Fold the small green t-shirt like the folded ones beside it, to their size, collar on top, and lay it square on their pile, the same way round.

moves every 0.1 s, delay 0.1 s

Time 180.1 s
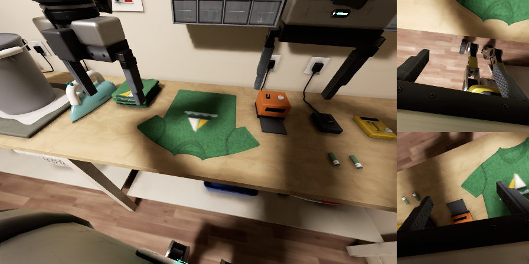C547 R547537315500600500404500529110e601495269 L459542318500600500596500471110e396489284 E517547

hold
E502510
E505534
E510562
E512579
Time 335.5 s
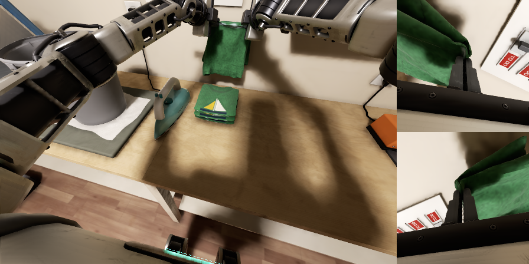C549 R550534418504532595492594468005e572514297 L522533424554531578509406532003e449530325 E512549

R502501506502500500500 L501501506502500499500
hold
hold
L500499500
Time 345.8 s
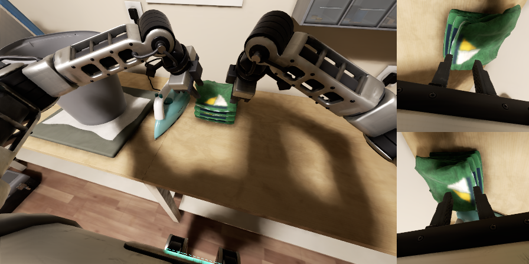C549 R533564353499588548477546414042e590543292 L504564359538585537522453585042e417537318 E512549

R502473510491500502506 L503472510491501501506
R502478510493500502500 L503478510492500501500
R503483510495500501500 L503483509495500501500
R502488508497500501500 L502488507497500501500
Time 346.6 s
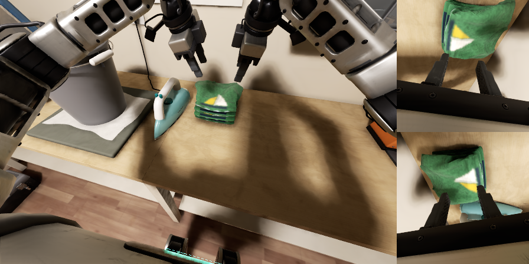C549 R534552359496593535476534409051e583534296 L506551365537590524524465591051e426530321 E512549

R500500500 L500501500
hold
hold
hold
R501501500 L500500502500501501505
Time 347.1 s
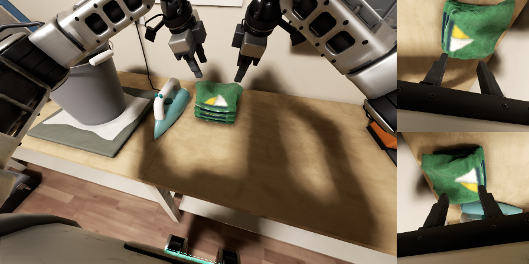C549 R534552359496593536476534409051e583534296 L506551365537590525524465591051e426530321 E512549

R502501500 L500500505501502502511
R503501501 L501501507502504503500
R503501501500500501500 L501501508502506503506
R504502501501499501500 L502501509503507504500
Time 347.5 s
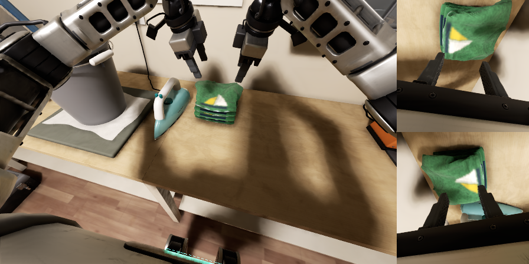C549 R535552359496593536476534409051e584534296 L506552367535590524529465589068e427529322 E512549

R504502501501499501500 L502502511504508505507
R505502501501500501500 L502504513504509506500
R506503501501500502500 L502505515504510506506
R507503501501499502500 L502505516505511507500
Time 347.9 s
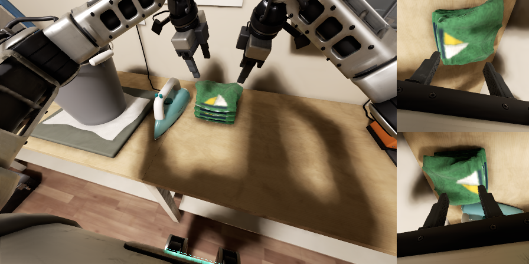C549 R537553359495593537476535409051e586535295 L507553372531592525543463582081e431528323 E512549

R507503501501499502500 L502505515505512507506
R507503501 L502506515505512507500
R506503501501499501500 L502506516505512507507
R506503501502499502500 L502507515505512507500
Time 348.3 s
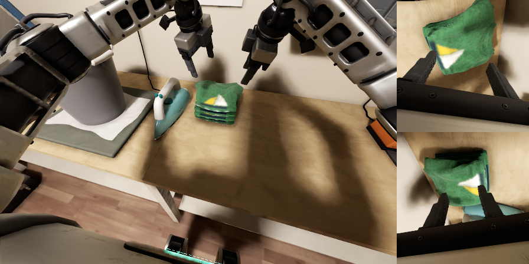C549 R540554360492592538476536410051e589537293 L508556379526593526561463570094e437527324 E512549

R507503500 L501507514505512507506
R507502501501500501500 L501507514505511507500
R506502501501499502500 L502508514505511507500
R507503501501499502500 L502508514505512507500
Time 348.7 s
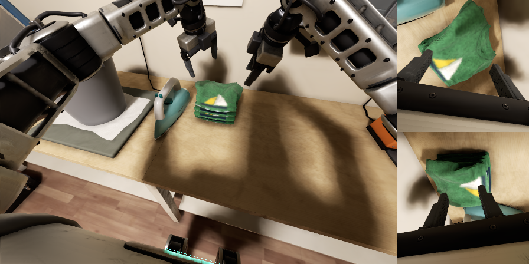C549 R543555360489591540476537410051e592539292 L509559385521593529576466555100e443526324 E512549

R507503501501499502500 L502508513505512507500
R506503501502500502500 L501508513505512508500
R506503501 L501508513505512507500
R507503501501499501500 L502508513505511507500
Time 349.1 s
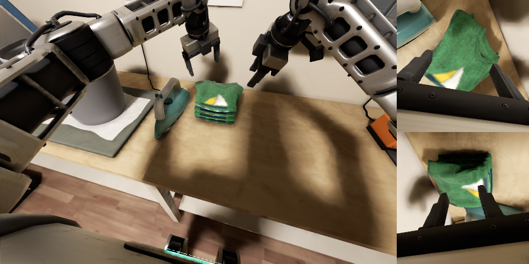C549 R546557360486590542476538411051e595541290 L510562391517593532588471537100e448526325 E512549

R507503501501499501500 L501510512505511507500
R507503501501499502500 L502509511506512507500
R506503501501499502500 L501509511505512507500
R507503501502500502500 L502510510505512507500
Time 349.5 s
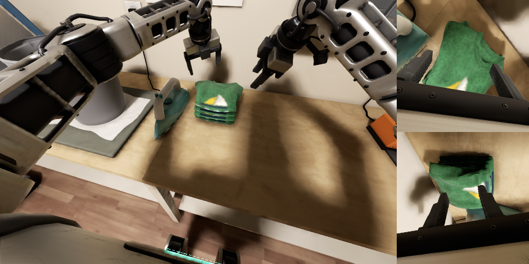C549 R549558361484589543476539411051e598542288 L510566396513592537596479518100e453527325 E512549

R507503501 L502510510505512507500
R507502501501499501500 L501510510505512507500
R506502501501499501500 L501510509505511507500
R507503501501499502500 L501510508505511507500
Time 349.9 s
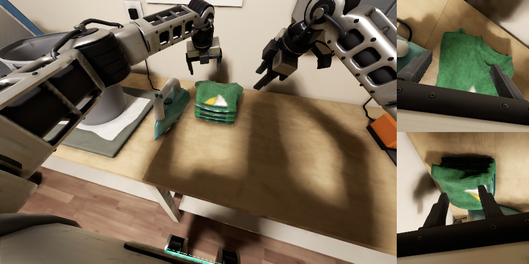C549 R552559361482587545476541412051e600544286 L511571401511590542599489499100e457528324 E512549

R506503501501499502500 L501510507505511507500
R506503501501500501500 L501509506504510506500
R504502501501500501500 L500508505503508505500
R504501501 L500506504503507504500
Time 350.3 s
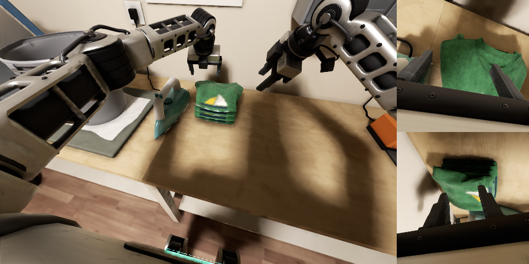C549 R554561362479586546476541412051e602546284 L511575404509588546599499483100e459530324 E512549

R503501500501500501500 L500505502503506504500
R502502500 L500504501502505503500
R502501500 L500503501501503502500
hold
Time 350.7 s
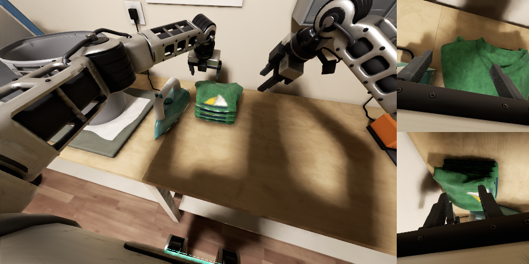C549 R555561362478585547476542413051e603547283 L512577405508587549597505475100e459531324 E512549

L500501500
R500500500500499500500
hold
hold
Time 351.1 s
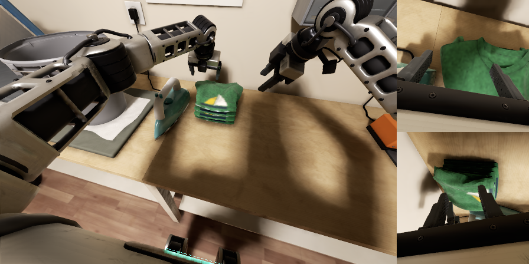C549 R556561362478585547476542412051e603547282 L511577405508587549596505474100e459531324 E512549

L500500500500500500510
L500502500
L501504500
L501506500
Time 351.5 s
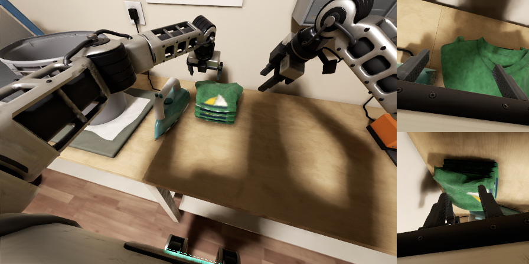C549 R556561362478585547476542412051e603547282 L511578405508587549596505474110e459532324 E512549

L502506501501501500500
L502506501
L501506500
L501505500
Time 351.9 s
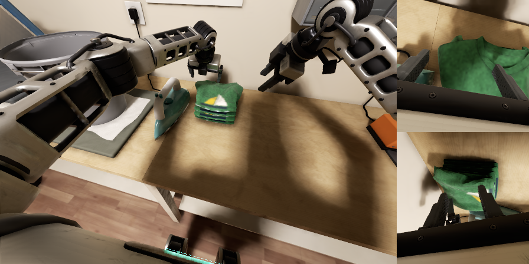C549 R556561362478585547476542412051e603547282 L512581405509586550596506473110e459533324 E512549

L501505501
L501505501
L502506500
L502506500
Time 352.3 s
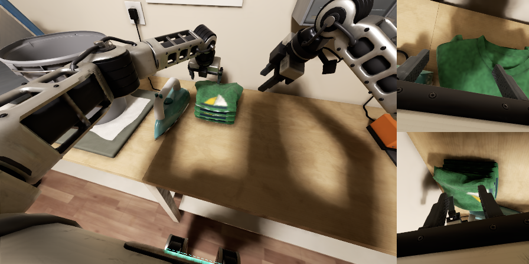C549 R556561362478585547476542412051e603547282 L513583405509586550596506474110e460534324 E512549

L501506500
L500505500
L500504500500500499500
L500504500
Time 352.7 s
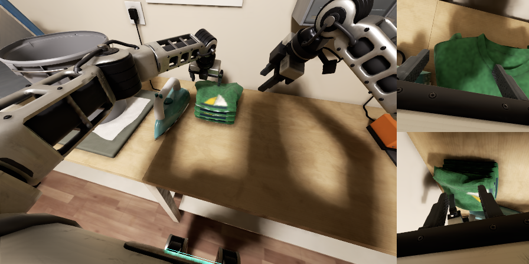C549 R556561362478585547476542412051e603547282 L513585405509586550596506473110e461535324 E512549

L500504500
L500504500
L500504500
L500504500
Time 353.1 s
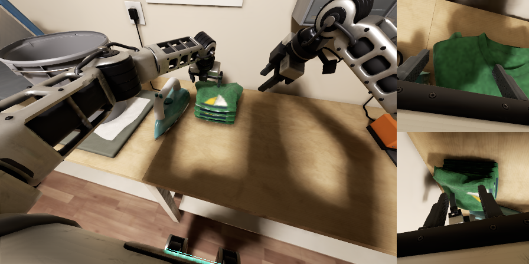C549 R556561362478585547476542412051e603547282 L513587405509586550596505473110e460536324 E512549

L500504500
L500505500
L500505500
L500505500
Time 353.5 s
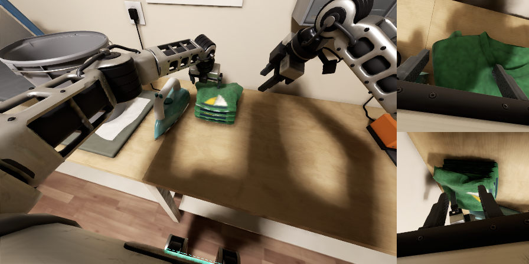C549 R556561362478585547476542412051e603547282 L513589405509586550596505473110e461537323 E512549

L500504500
L500500500
hold
hold
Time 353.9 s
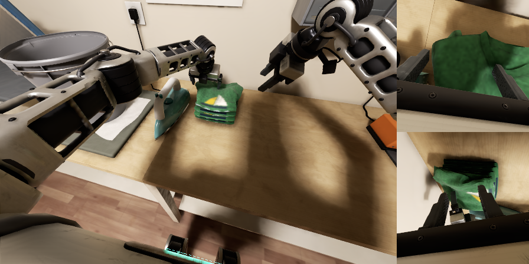C549 R556561362478585547476542412051e604547282 L513589405510586550596504473110e461537324 E512549

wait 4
L500501500500500500500
L500502500499500499500
L500502501499500497500
L500502501499500497500
